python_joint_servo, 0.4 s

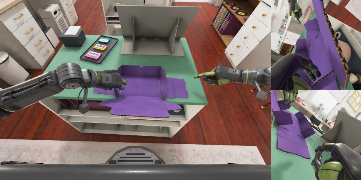R joints 60 80 -79 86 156 -51 -92, 460 -356 766, 21 38 -90, 44 78 44, 0, tips 32 78 94, 29 110 121, 5 40 64, -10 38 59, -22 37 54. L joints 54 52 -62 130 57 -58 -16, 416 93 788, 43 2 -90, -16 99 -5, 31, tips 15 -24 125, 23 -70 125, 6 -70 126, -10 -40 67, -21 -39 59. Torso joints 265. Base. Head 0 55. Camera 93 -1 1228, 57 0 -82, 0 -100 0
right.servo_j([1.053, 1.390, -1.385, 1.494, 2.721, -0.882, -1.613])
right.gripper.move(0.000)
right.move_thumb(0.032, 0.078, 0.094)
right.move_index(0.029, 0.110, 0.121)
right.move_middle(0.005, 0.040, 0.064)
right.move_ring(-0.010, 0.038, 0.059)
right.move_little(-0.022, 0.037, 0.054)
left.servo_j([0.936, 0.913, -1.086, 2.267, 0.989, -1.005, -0.275])
left.gripper.move(0.031)
left.move_thumb(0.015, -0.024, 0.125)
left.move_index(0.023, -0.070, 0.125)
left.move_middle(0.006, -0.070, 0.126)
left.move_ring(-0.010, -0.040, 0.067)
left.move_little(-0.021, -0.039, 0.059)
torso.move(0.265)
base.move(0.000, 0.000, 0.000)
head.move(0.000, 0.959)

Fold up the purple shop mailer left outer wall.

right.move_index(0.029, 0.110, 0.122)
left.gripper.move(0.018)
left.move_thumb(0.015, -0.032, 0.124)
left.move_index(0.023, -0.064, 0.126)
left.move_middle(0.006, -0.061, 0.125)
